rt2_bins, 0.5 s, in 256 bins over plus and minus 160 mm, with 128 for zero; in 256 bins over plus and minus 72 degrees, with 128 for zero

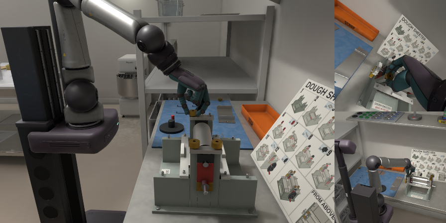R 460 -137 186, 0 1 -100, 100 -5 0, 14, tips 12 32 123, 25 59 124, 5 63 125, -10 43 56, -22 42 51. Base. Camera 450 -843 439, -9 94 -34, 100 8 -2

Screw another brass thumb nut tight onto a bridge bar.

0 129 127 129 128 128 128 212 121 103 138 131 137 131 128 142 134 128 128 128 128 128 128 128 128 128
